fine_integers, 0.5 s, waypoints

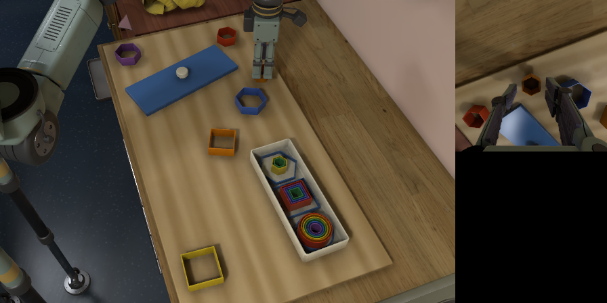R 761 82 969, 0 1 -100, -36 -93 0, 54. Base. Camera 402 -672 1727, 21 56 -80, 94 -34 1
76076,8152,96891,-30855,5667,54,5359,0,0,0

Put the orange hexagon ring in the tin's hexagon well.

76084,8147,95315,-30859,5666,44,4762,-8,9,0
